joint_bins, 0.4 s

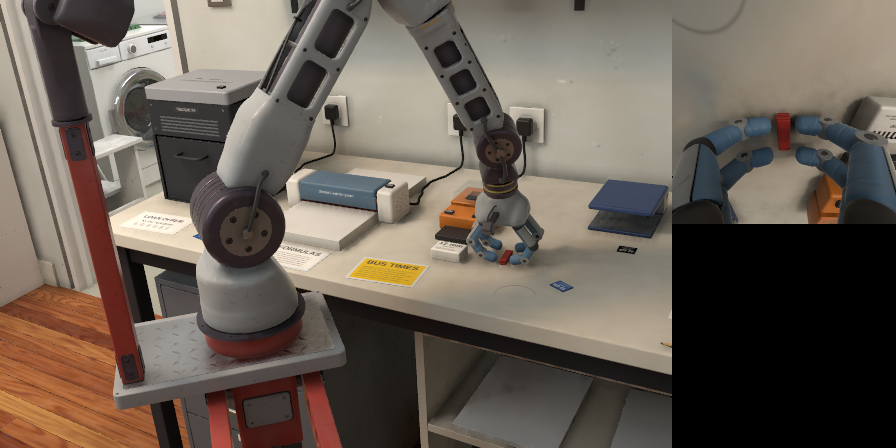R joints 82 29 123 26 20 -156, 425 -486 5, 17 -15 -97, 63 78 -1, 23, tips 18 -20 131, 18 19 131, -18 20 130, -18 -20 131. Torso joints 283. Base. Camera -735 26 633, 91 -15 -39, -20 -97 -9

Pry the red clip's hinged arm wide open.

128 128 128 128 128 128 19 128 130 128 128 124 128 128 124 128 128 132 128 128 128 128 128
